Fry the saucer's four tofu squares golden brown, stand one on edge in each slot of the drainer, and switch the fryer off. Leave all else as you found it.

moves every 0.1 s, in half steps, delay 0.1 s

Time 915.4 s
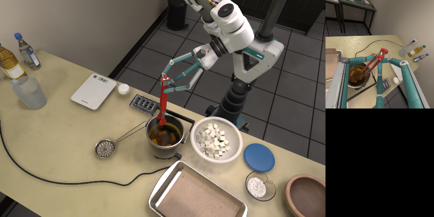C555 R508662385423560477472500596010t500474699i504502698m496503699e534628485

hold
hold
hold
hold
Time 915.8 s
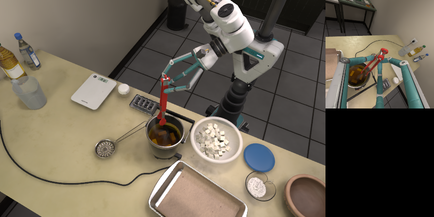C555 R508662385423560477472500596010t500474699i504502698m496503699e534628485

hold
hold
hold
hold
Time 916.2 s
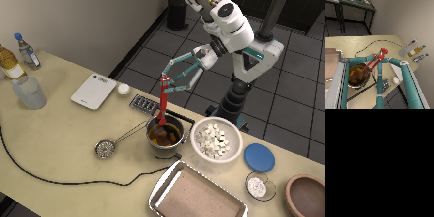C555 R508662385423560477472500596010t500474699i504502698m496503699e534628485

hold
hold
hold
hold
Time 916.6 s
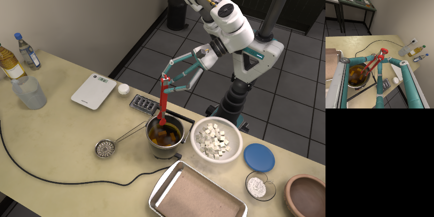C555 R508662385423560477472500596010t500474699i504502698m496503699e534628485

hold
hold
hold
hold
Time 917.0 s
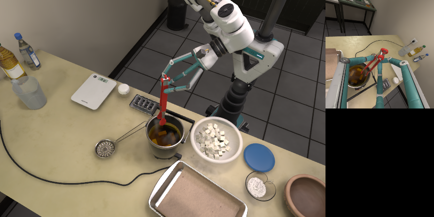C555 R508662385423560477472500596010t500474699i504502698m496503699e534628485

hold
hold
R504502501
R504510501
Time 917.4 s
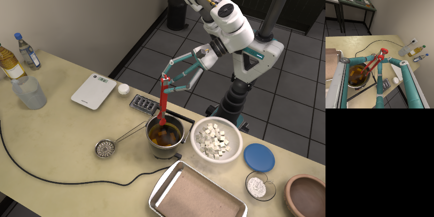C555 R508662385423560477472500596010t500474699i504502698m496503699e534628485

R504522501499498501500
R504534501
R504550501
R503564500500500503500
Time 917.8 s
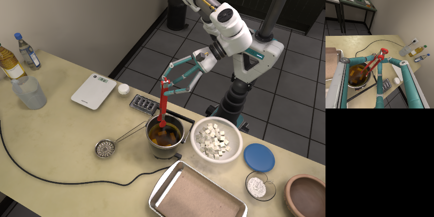C555 R508668385423559476471500596010t500474699i504502698m496503699e532629485

R503574500
R506576500
R504570501500498500500
R504562501
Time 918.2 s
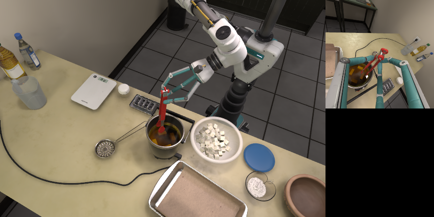C555 R508681385423559476470500596010t500474699i504502698m496503699e529632484

R504552501
R504542501e493510493
R504530501
R504518501
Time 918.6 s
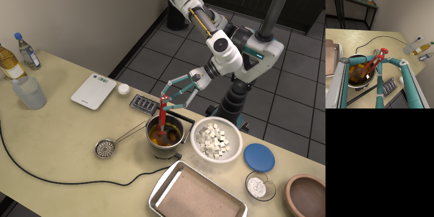C555 R508690385423559476470500595010t500474699i504502698m496503699e527634483

R504510501
R503506500
hold
hold
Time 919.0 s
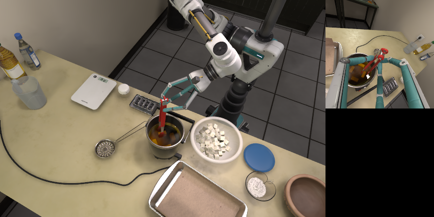C555 R508692385423559476470500595010t500474699i504502698m496503699e527635483

hold
hold
hold
R503498500
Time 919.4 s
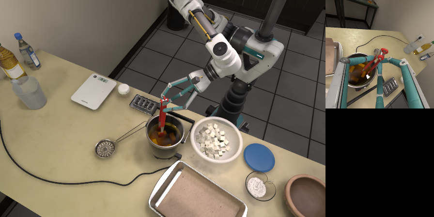C555 R508692385423559476470500595010t500474699i504502698m496503699e527635483

R501498501
hold
hold
hold
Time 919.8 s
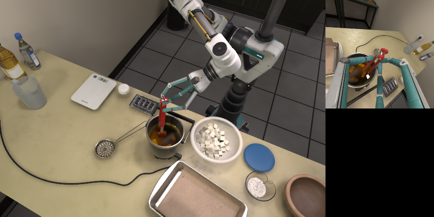C555 R507692385423559476470500595010t500474699i504502698m496503699e527635483

hold
Rt500520494i475486487m527484485
Rt500526491i469482482m533480480
Rt500526491i468482481
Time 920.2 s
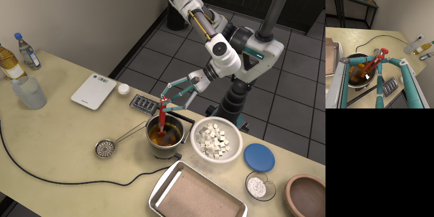C555 R507692385423559476470500595008t500476698i504501698m497501699e527635483

Ri468482481m534481479
R504494501
R504488501t500525492
R504476501
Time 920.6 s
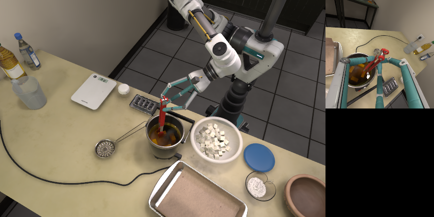C555 R507691385423559476470500595008t500477698i503501698m497502699e527635483

R503462500
R503442500
R503424500
R504408501
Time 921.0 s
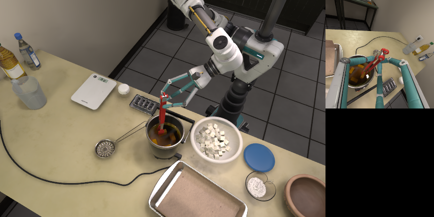C555 R507683385423559476470500595008t500477698i503501698m497502699e528633484

R506398500499500501500
R504392501
R504396501
R504408501
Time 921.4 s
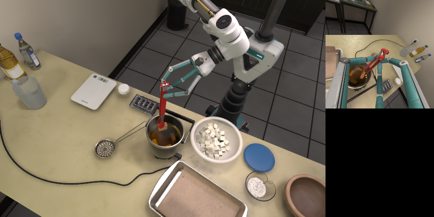C555 R507666385423559476470500595008t500477698i503501698m497502699e532629486

R504424501
R504444501
R506460500
R506478500
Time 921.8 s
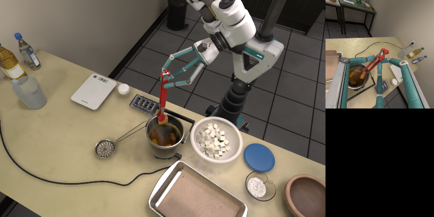C555 R507655385423559476470500595008t500477698i503501698m497502699e535627486

hold
hold
hold
hold
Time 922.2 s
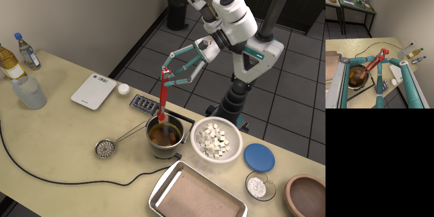C555 R507654385423559476470500595008t500477698i503501698m497502699e535626486

R500496508500498500500
R498496520500494500500e486500530
R492496539500486500500
R486496557500480500500
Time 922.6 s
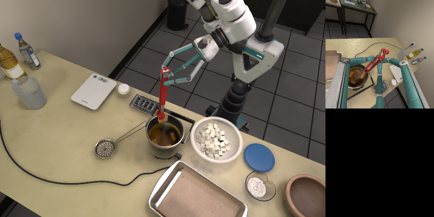C555 R507654388423558473467500594008t500477698i503501698m497502699e533626491

R477496579500472500500
R469498596500464500500
R464500611500458500500
R463502618501456499500e409594657
